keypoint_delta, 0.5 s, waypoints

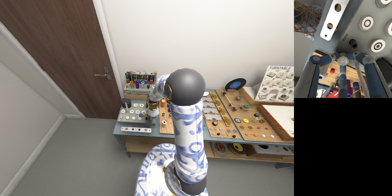R 42 673 393, 2 100 3, 5 -4 100, 22, tips 0 -18 145, 16 11 146, -17 10 146. Base. Head 3 48. Camera 1613, 0 74 67, 100 0 0

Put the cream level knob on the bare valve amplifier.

R500520501501500514499501484t500525485i468480474m533480474 B500500500
